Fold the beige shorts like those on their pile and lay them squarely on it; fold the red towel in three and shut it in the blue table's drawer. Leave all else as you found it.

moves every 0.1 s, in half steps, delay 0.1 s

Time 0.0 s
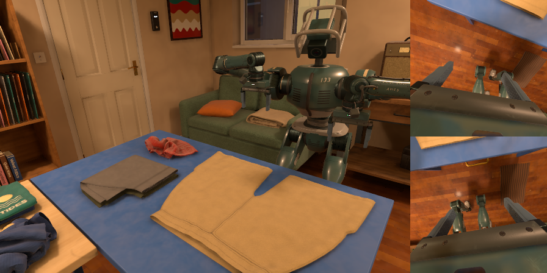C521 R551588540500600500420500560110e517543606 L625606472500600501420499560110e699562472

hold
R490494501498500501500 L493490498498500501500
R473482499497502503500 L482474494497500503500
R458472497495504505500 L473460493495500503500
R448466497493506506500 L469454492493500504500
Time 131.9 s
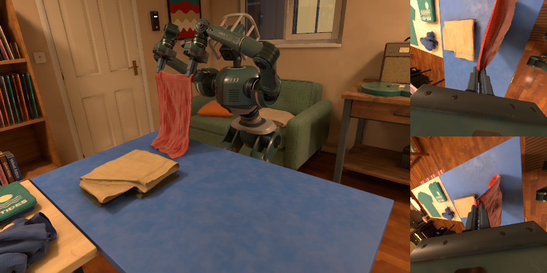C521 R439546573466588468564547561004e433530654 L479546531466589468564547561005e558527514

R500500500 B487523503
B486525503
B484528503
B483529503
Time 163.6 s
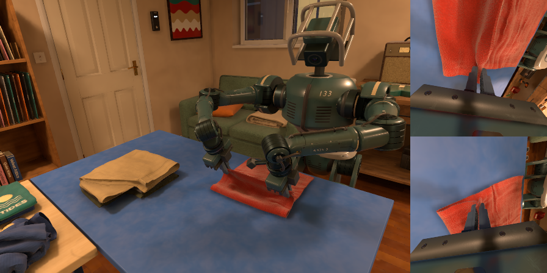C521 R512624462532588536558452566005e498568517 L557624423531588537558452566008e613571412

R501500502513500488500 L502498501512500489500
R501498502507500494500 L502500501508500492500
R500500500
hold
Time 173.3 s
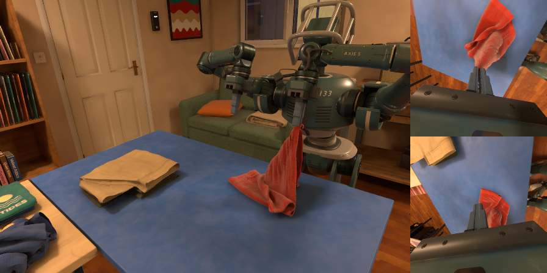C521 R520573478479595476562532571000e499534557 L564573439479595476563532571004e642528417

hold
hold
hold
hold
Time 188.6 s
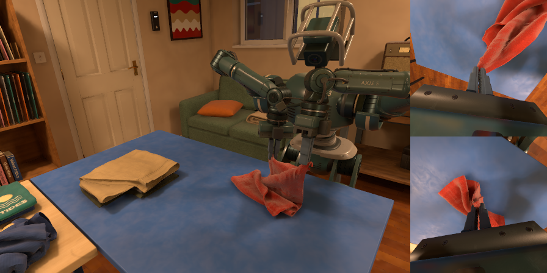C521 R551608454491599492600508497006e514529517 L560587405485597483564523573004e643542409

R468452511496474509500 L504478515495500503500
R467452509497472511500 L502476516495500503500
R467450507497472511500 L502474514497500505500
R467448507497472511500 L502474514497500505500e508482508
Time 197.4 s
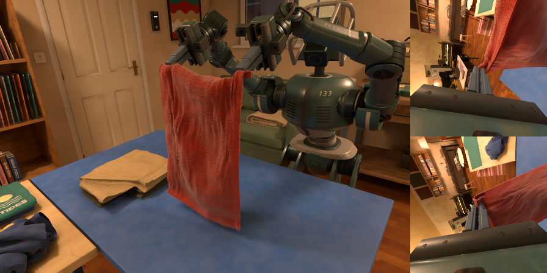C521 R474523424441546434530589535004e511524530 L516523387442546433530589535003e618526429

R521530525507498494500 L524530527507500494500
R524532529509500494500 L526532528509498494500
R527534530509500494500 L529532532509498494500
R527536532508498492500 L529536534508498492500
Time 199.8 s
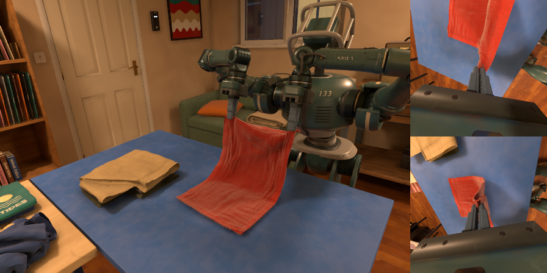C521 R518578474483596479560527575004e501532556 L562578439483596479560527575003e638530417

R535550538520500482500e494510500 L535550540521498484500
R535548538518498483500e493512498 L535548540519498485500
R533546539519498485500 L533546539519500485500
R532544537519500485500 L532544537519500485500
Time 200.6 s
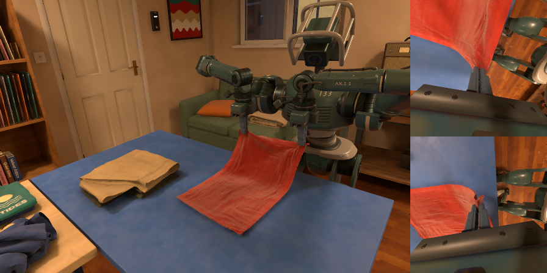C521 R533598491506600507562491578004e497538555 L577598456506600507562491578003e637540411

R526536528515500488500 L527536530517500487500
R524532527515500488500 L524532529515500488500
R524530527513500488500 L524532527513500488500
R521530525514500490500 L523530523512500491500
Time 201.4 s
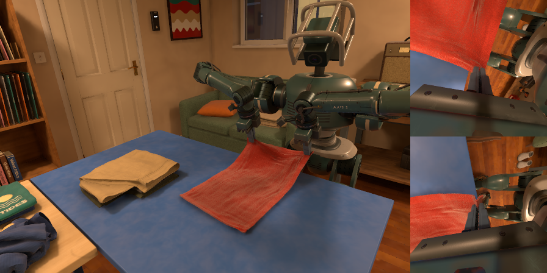C521 R542611502521594526558466574004e494544551 L587611467521594527558466574003e635550408

L500500500
hold
hold
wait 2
R491498490501502498500 L489496490501502498500
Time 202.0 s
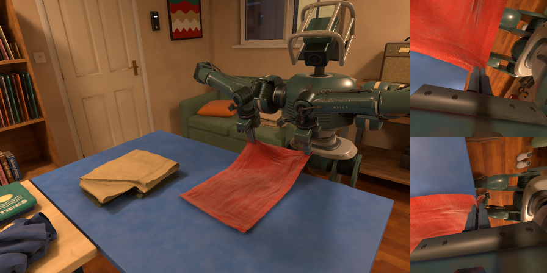C521 R542611502521594527558466574004e494544551 L587611467521594527558466574003e635550408

R483498482505502497500 L480492478505502495500
R475498477507502496500e502498483 L472492472507502494500
R473498476507502494500 L470494471505504497500
R471498475505504495500 L467494467505504495500e481502505
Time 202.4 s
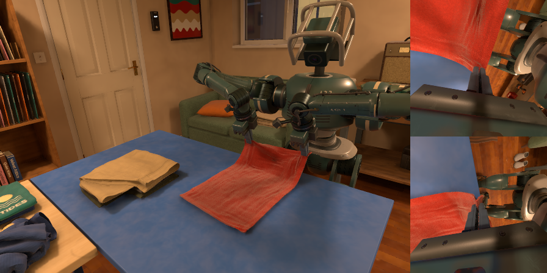C521 R538610498524592530558462572004e494545549 L582609462524592530558462572003e633551407

R468500473507504494500 L464496464507502494500
R468500471509502494500 L461498463509502494500
R468500471509502494500 L459502463509504494500
R465506470509504494500 L457506462507504494500
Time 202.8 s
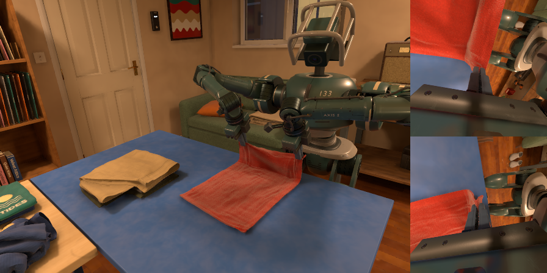C521 R532610493529590533558456569004e494547545 L575609455528590534558456569003e628554408

R463512470508504492500 L456510460506504492495
R463520470508504492500 L456518460508504492500e457516516
R465526470509504494500 L457524462509504494500e455522516
R475522477507504496500 L468520471505504495500e464522514
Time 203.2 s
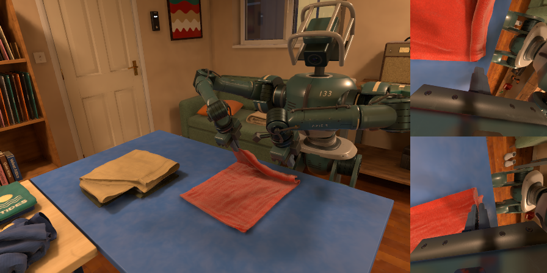C521 R523614485535585539557448563004e494550538 L564612446535585539557447563000e620558411

R489510490 L486510487501502498500e483512506
L498502499e499498502
Le502498499
hold
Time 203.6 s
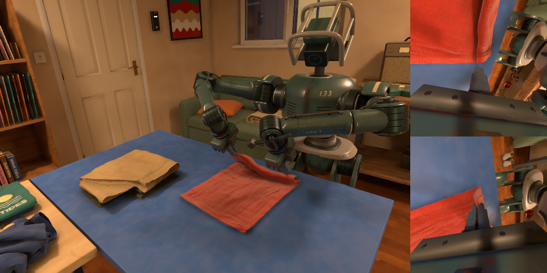C521 R521616483537584540557446561004e494553534 L562614443537584540557445561000e615561413

hold
R500500500
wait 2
L503498505495500505514
L507498511488500511528
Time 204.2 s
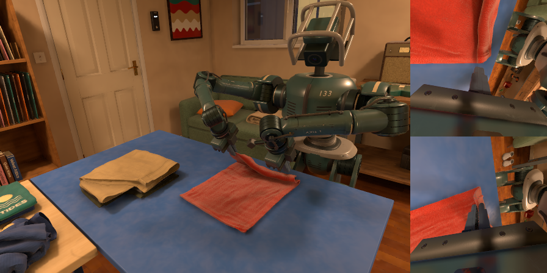C521 R521616483537584540557446561004e494552534 L561614443537584540557446561000e615561412

L508498514483500515500
L508498514482498517533
L510496516480498520500
L511496518478500520529
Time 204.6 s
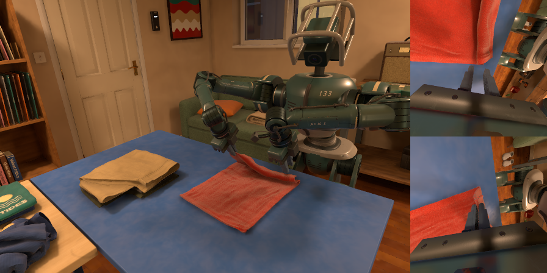C521 R521616483537584540557446561004e494552534 L563613446528591530562459567027e620557411

L511496518478500520500e525466500
L511498518478498520526
L511498518478498520500
L510498516480498518522
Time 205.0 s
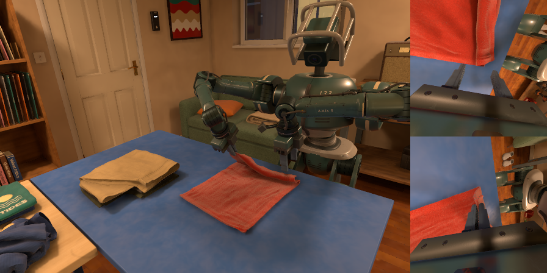C521 R521616483537584540557446561004e494552534 L565613450513598514566481573063e626550410

L509498512483500515500
L507498511487500512500
L504498507494500508500
L501500502499500502500
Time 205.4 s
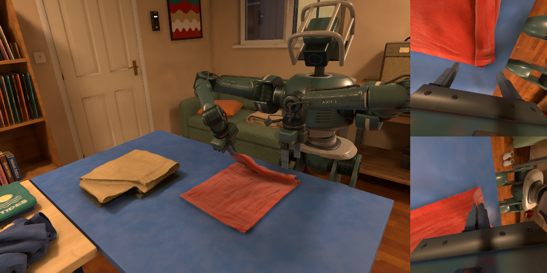C521 R521616483537584540557446561004e494552534 L567612453501600501567498575085e628546411

L499500498
L500500500
L501500502500500500493
L502504508497496503500
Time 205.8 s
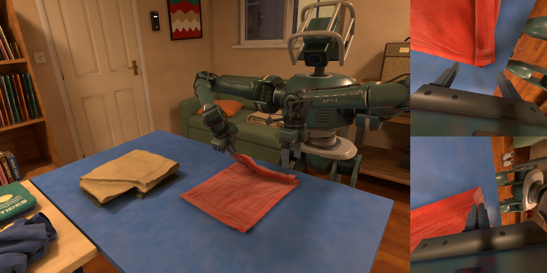C521 R521616483537584540557446561004e494552534 L567612453500600500566500575085e629545411

L502508514495490503500
L503512518493486506500
L501518518489486507500
L502524516489484507500
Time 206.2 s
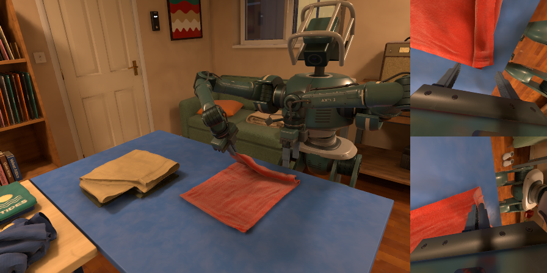C521 R521616483537584540557446561004e494552534 L568614456497600497561504579078e627544412

L502528514489484507500
L501534510490484509500e477492514
L500536506492486508500
L499540502495490503500
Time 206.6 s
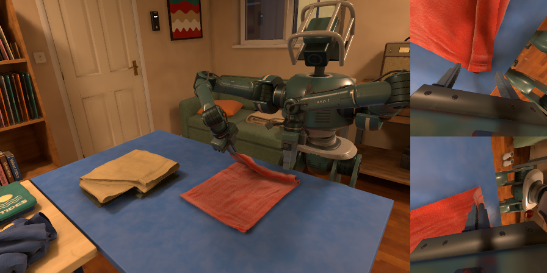C521 R521616483537584540557446561004e494552534 L568620459493599488551514585078e622543415

L500544500498496501500
L499544498
L499540498
L498524499
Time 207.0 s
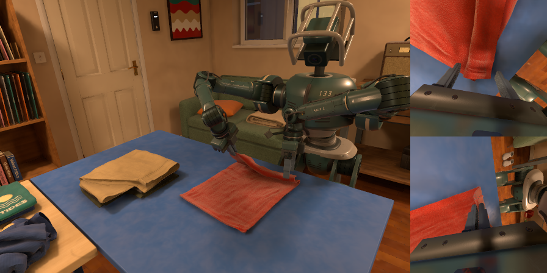C521 R521616483537584540557446561004e494552534 L568628459492598485547517587078e618546415

hold
hold
L499504498500500500492
L497504497500500500484
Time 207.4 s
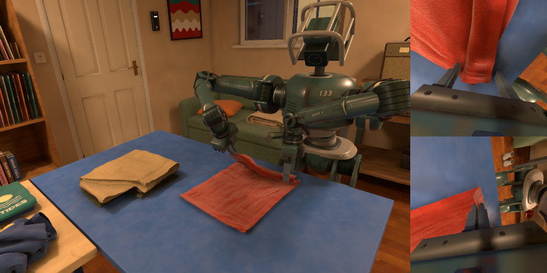C521 R521616483537584540557446561004e494552534 L568632459492599485547517586078e617548415

L496504493
L496504493498500501488
hold
L497502495498500501492
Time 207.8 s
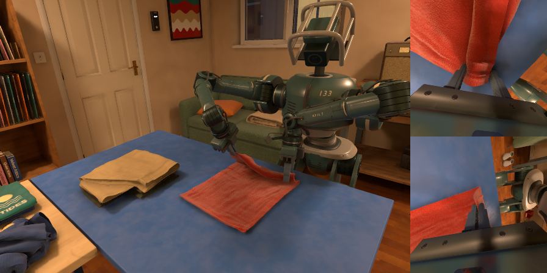C521 R521616483537584540557446561004e494552534 L567632458492599485548517586054e618548415

L496502493
L496500491499498502490
L496496491
L496490493500500500492
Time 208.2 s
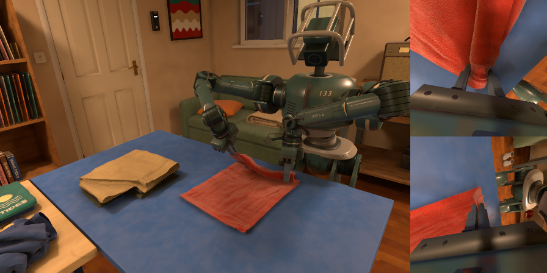C521 R521616483537584540557446561004e494552534 L567633457492598485547517587036e618549414

L497488495
L498488494500500500492
L496490493
L496494493500500500492
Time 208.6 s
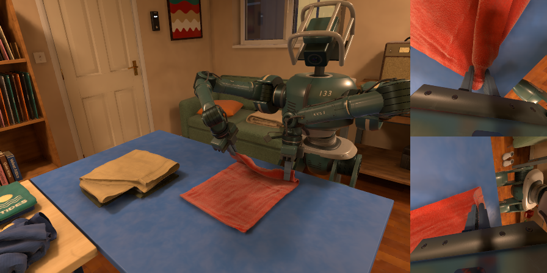C521 R521616483537584540557446561004e494552534 L566630456492599485547517587021e619548414

L497496495
L497498495500500500493
L497500495500500500493
L497500495
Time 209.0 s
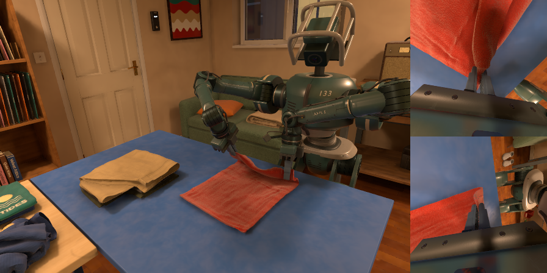C521 R521616483537584540557446561004e494552534 L565629454492598485547517587008e620548414

L497498495
L498498494
hold
hold
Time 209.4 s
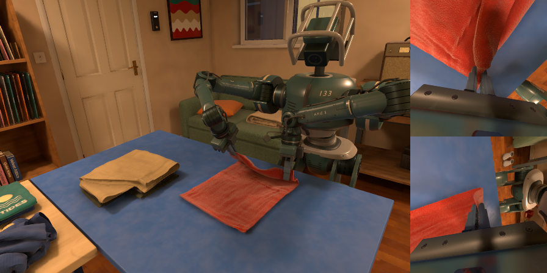C521 R521616483537584540557446561004e494552534 L565629453492599485547517587008e620548413

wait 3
R495502497 L498496499505504497500e502496501
R492506494 L495490497511506493500
R489510490501502498500 L494486493514506490500
R487512489 L494486491517508487500
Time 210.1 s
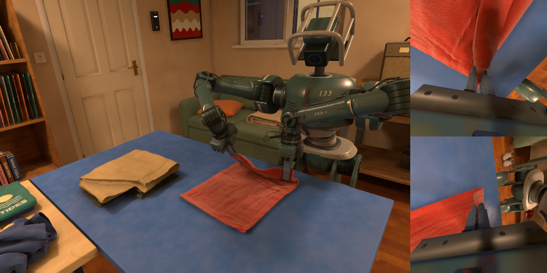C521 R520616483537584540557446561004e494553534 L564628453494599489549513586008e621547413

R487512489 L492488492519510487500
R486512487502500499500 L491490490521510486500
R486514487 L491492488521510486500
R486516487501502498500 L488494487523510486500
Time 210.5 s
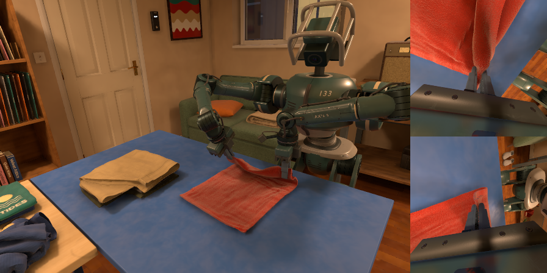C521 R517619480538583540557445560004e494555531 L563625451503600503555496583008e623551411

R486518485501502498500 L488498487523510484500
R486518485 L488500485523508484500
R486518487502500499500 L485502483522508482500
R487518489 L485504483520508482500
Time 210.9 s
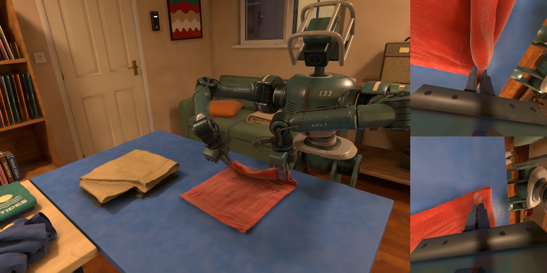C521 R514623477539582541557443560004e495558527 L560625447515597520559475577008e621557410

R487520489 L485506483520508482500
R489518490 L485506481521508484500e467522515
R491518490 L482510480519508485500
R492518492 L482516478515506486500
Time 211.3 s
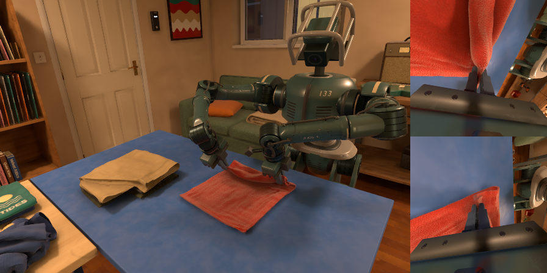C521 R512627475539582541557443559004e496561524 L557626443529590533559456567008e614563413

R492514494 L482520478513504486500
R495512495 L485520481512504489500
R497508497 L491514490
L497506497501500498500
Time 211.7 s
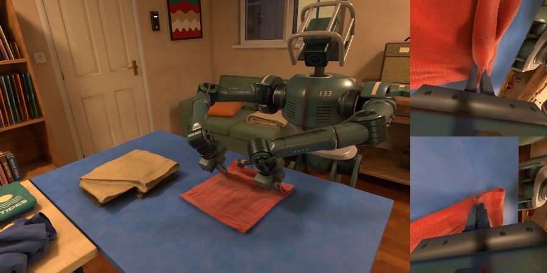C521 R510630473539582541557443559004e496563522 L553629439538583540557445561008e605570418

hold
hold
R501500502503500497500 L505500505503500497500
R503500503507500494500 L511500510505500495500
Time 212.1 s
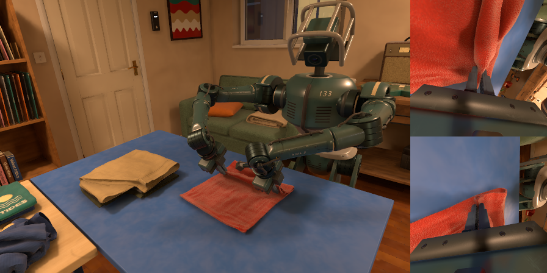C521 R510630473539582541557443559004e496563522 L553630438540582542556442559008e604571418

R505500503506500492500 L516500514507500494500
R505500503506500492500 L519500518507500494500
R505500505507500494500 L519500518505500495500
R505500505503500497516 L514500515503500495512
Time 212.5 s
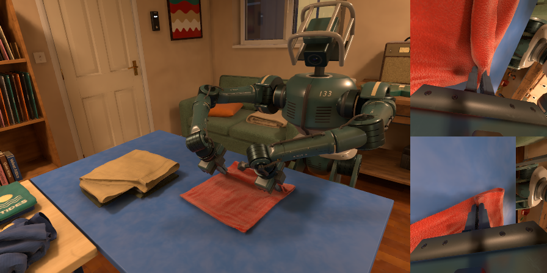C521 R510630473543578545554438557004e497565520 L556630441543578545554438557008e606572417

R501498502499500502500 L506496507500500500500
R498494499495500505529 L500494500497500505521
R497492495492500508500 L497492495492500508500
R495490495488500511523e496474518 L495492495487500512517e513474493
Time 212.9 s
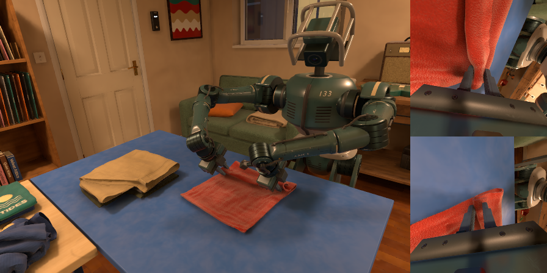C521 R511630474543578545554438557019e497564521 L557630443543578545554437557024e607572416

R495492495482500517500 L495492495480500520500e522462488
R495494495475500523518 L495494495477500525517
R495494497474500526500 L497494495476500525500
R495494495474500526515 L495494495474500526516
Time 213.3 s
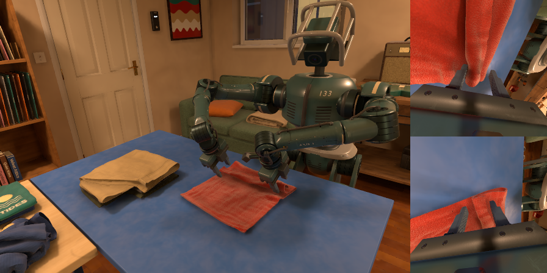C521 R510628473532589533561454564055e495558527 L556628442531589534561454564054e612565414

R495496497474500526500 L497496495472500526500
R498498499474500526500 L497498497474500526500
R500500500474500526500 L499500498474500526500
R500500500477500523500 L500500500475500523500e520466499
